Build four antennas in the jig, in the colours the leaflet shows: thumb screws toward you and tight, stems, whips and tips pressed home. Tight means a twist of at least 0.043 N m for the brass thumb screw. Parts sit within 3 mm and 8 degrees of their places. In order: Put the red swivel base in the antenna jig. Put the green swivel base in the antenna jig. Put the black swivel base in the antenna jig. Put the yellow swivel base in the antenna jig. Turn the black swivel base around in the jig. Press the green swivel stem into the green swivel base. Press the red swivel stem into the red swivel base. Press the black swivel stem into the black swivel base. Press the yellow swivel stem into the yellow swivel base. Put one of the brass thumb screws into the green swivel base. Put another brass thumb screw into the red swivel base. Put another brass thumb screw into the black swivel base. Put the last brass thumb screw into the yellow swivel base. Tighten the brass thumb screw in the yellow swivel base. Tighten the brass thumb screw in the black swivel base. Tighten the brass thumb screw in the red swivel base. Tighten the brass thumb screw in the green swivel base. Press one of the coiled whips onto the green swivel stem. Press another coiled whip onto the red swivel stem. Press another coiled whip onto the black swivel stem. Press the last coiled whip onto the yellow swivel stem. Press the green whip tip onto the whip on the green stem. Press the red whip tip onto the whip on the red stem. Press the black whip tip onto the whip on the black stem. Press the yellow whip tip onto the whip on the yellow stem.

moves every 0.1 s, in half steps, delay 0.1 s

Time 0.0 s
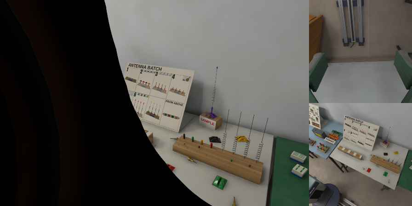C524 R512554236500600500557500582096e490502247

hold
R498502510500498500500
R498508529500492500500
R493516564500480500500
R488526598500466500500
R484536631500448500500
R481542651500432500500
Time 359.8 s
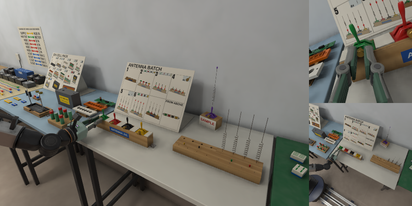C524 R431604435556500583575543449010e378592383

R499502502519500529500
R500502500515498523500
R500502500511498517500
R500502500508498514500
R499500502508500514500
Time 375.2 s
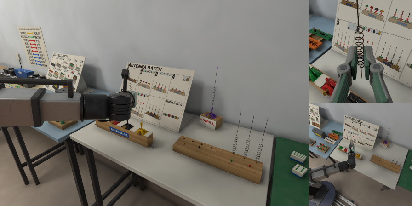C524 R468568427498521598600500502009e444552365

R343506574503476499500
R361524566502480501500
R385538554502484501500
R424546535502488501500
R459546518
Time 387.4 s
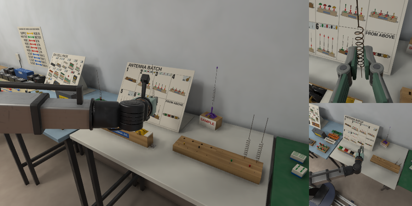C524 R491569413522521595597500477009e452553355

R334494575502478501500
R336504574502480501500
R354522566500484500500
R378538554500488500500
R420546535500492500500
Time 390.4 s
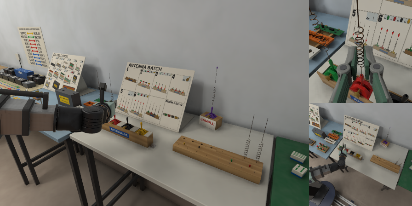C524 R452581430507519598600500493009e426564366

R501508503
R501504503
R501500503
R501498503
hold
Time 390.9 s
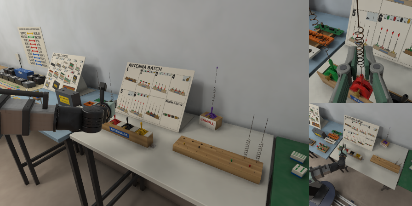C524 R453581430507520598600500493009e426563366

hold
hold
hold
R500500500500500500517
hold
hold
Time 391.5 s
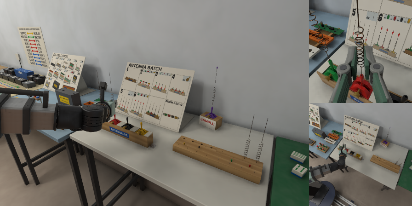C524 R453581431507521598600500493011e426563366

hold
hold
hold
R499500485
R500500466500500500508
R506502440500502500500
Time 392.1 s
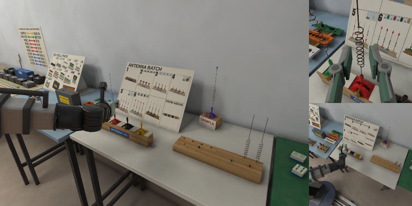C524 R453581430507521598600500493026e426563365

R520504422500504500500
R550508406500506500500
R581512396500510500500
R610516395500512500500
R629520396498516499500
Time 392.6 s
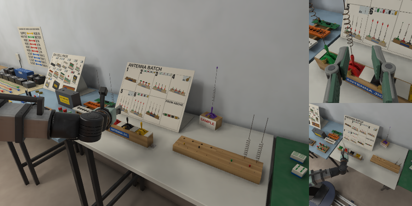C524 R460582414511520597599500489034e433564351

R639520402498518499500
R646522406498520499500
R650520412500522500500
R652522413500522500500
R653520416500522500500
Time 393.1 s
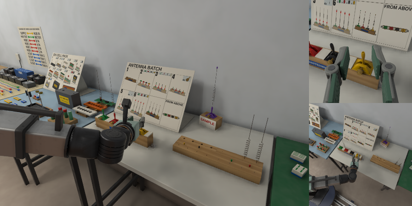C524 R484586397521521596598500479034e449567340

R654522418500524500500
R655522421500524500500
R654522423500524500500
R656522423500524500500
R656524425500524500500
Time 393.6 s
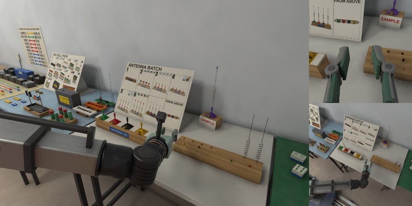C524 R517590380536521591593500463034e475572327

R657526428500522500500
R657528432500522500500
R659530438500520500500
R660534446500518500500
R654536461500516500500
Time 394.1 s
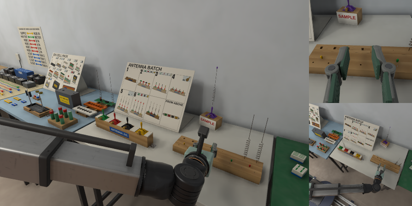C524 R547595367548521585587500451034e498578319

R642540476500514500500
R611536496
R575530510
R542520514500504500500
hold
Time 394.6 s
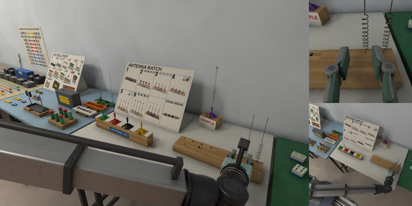C524 R571602364554521582583500445034e516584319

hold
R501500503
hold
hold
hold
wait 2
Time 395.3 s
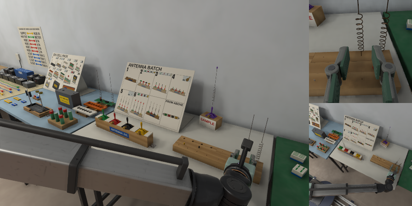C524 R572603365555521581583500444034e517585320

hold
R509500510500500500492
R515500521
R523500530
R523500535
R520500531
R518500526
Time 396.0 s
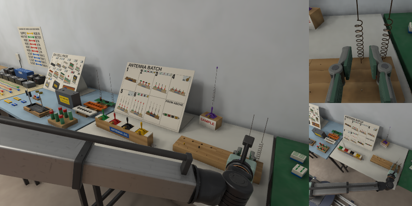C524 R575603369555521581583500444026e519585323

R512500518
hold
hold
hold
R499500502499500497474
hold
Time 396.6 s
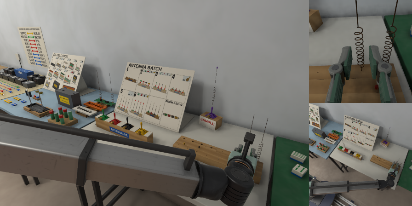C524 R577603372555521581583500444026e522585326

hold
R500500500500500500500
hold
hold
hold
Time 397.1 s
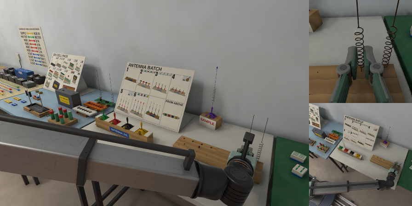C524 R577603372555521581583499444009e522585326

hold
R500484500
R500468500
R500448500
R497436503
R477424510
R450414524500498500500
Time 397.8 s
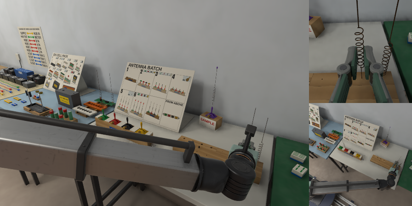C524 R577594373555521581583500444009e521577326

R414416539500494500500
R385422552501492498500
R363434560501490498500
R353446563503490499500
R347452567502488501500
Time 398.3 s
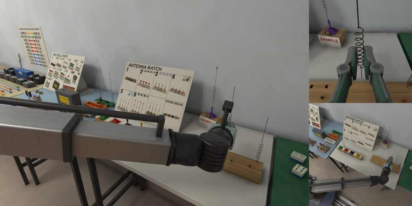C524 R556579382551520583585499448009e502564333

R345458567502488501500
R345462568500488500500
R343468568500488500500
R343470568500486500500
R343474568500486500500
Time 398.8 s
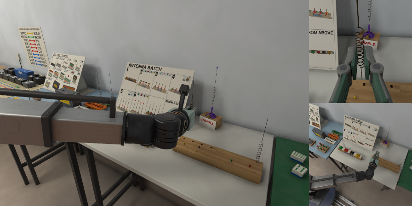C524 R526572395545520587589499454009e476557343

R343476568502486501500
R342478570502488501500
R342480570502488501500
R340486569500488500500
R340494569500488500500
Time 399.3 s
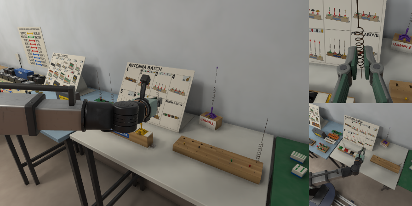C524 R495568408538520590592500461009e450553352

R345506567500490500500
R365522559502492501500
R392538546502494501500
R429546528
R462546515500496500500
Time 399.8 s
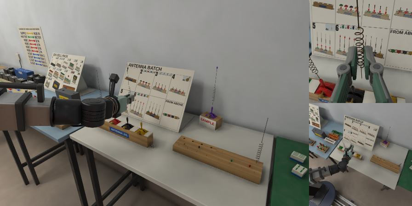C524 R471572419533519592594500466009e428556359

R483534506
hold
hold
hold
hold
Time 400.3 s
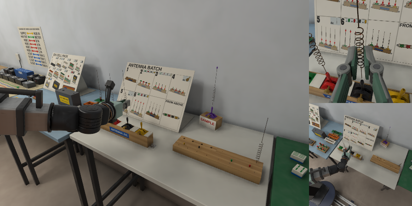C524 R468576420532519593594500467009e427560359

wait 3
R500502500
R502506501
R502512501
R502514501
R500516500
R500516500
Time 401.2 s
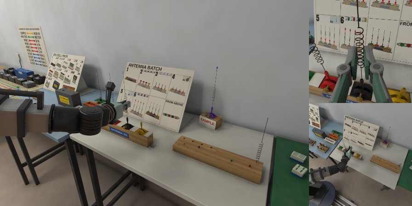C524 R469578420532519593594500467009e427561359

R500516500
R500516500
R500516500
R500514500
R500514500
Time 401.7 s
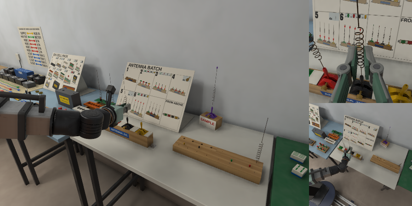C524 R468581420532519593594500467009e427563359

R500516500
R500518500
hold
R501514503
R503508503
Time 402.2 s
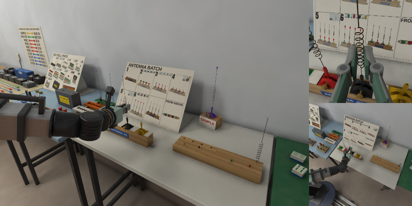C524 R468581419532517593594500467009e427564359

R503504503
R501500503
R502500501
hold
hold
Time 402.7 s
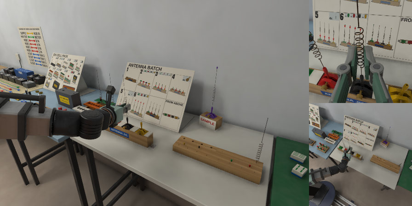C524 R468581420532519593594500467009e427564359

R500500500500500500517
hold
hold
hold
hold
hold
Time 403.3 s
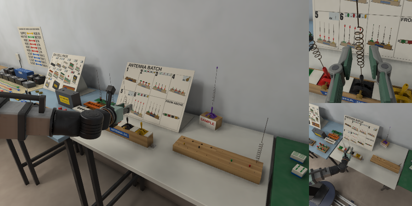C524 R468581420532519593594500467026e427563359

R495500485
R492500467500500500508
R493502441500502500500
R504506422500504500500
R539514406500510500500
R575520396498514499500
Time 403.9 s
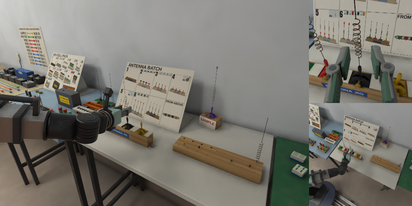C524 R468581411533519592594500466034e426564351

R609526396497518501500
R629530400497520501500
R642532405499522502500
R649534410497526501500
R653534416498528499500
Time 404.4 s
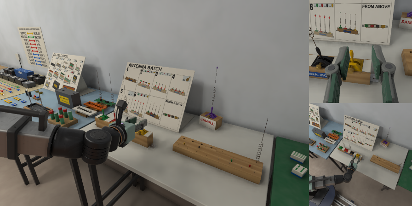C524 R487586393543520588590500456034e439567340

R656534419498530499500
R656534423500530500500
R658534424499530502500
R659532429499530502500
R660532429498530499500
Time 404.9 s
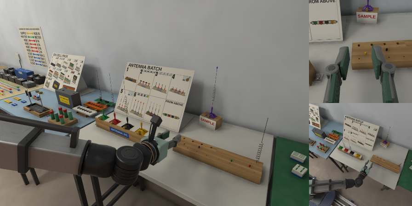C524 R516592378558520579581500441034e460574332

R661532434500530500500
R662532436500528500500
R664532442500528500500
R664530448500524500500
R660528464500522500500
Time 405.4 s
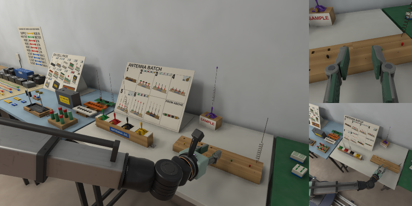C524 R551599364573521565567500426034e488581327

R648522478500518500500
R620516495498514499500
R587510508
R550504511
hold
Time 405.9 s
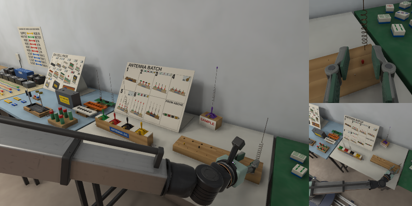C524 R576603361579521558559500419034e507584329

hold
hold
hold
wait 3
R509500499500490500492
R518500498500476500500
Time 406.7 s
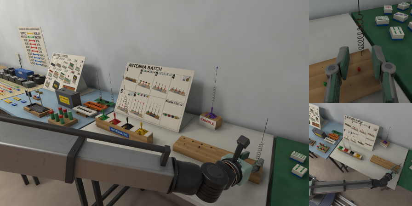C524 R577603362579521557559500419034e508584329

R525500501500456500500
R530500505502442501500
R527500513502448501500
R525500518502462501500
R520502525
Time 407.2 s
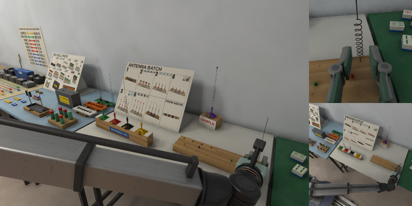C524 R583603363559521578580500440026e525585320

R518500526500490500500
R512502520
R506500511500498500474
hold
hold
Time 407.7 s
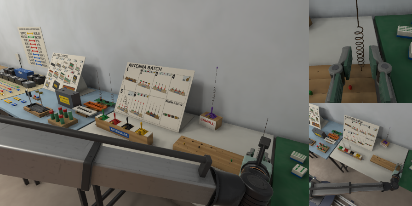C524 R585603367555521581583500444026e529585321

hold
hold
hold
hold
hold
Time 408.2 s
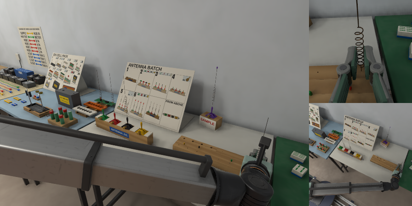C524 R585603367555521581583500444009e530585321

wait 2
R500484500
R500466500
R500444500
R495430502
R474418511
R443412525
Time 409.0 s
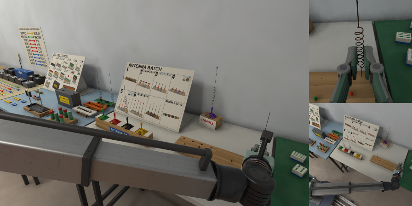C524 R585595367555521581583500444009e529576322

R408414539
R377420551
R357434558
R346442565
R343452568501500498500
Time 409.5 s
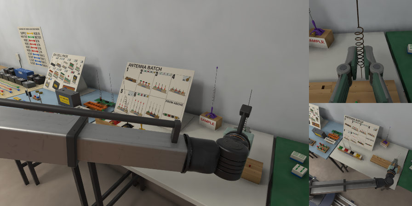C524 R565579375555521581583500444009e506563330

R341458567
R338464568
R339466566
R338468568
R338472568
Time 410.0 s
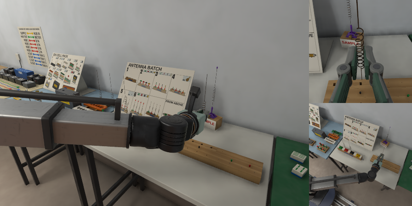C524 R537572387555520581582500443009e481557339

R336476567
R336482567
R336490567
R339502566502498501500
R359520559
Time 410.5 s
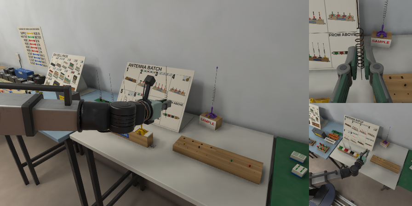C524 R503568401556520581582500443009e444553351

R385536548
R426546531
R459548518
R483536506500500500500
hold
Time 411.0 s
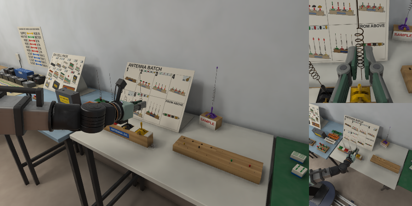C524 R485574409555519581583500444009e430557356

hold
hold
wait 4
R500502500
R500506500
R500512500501500498500
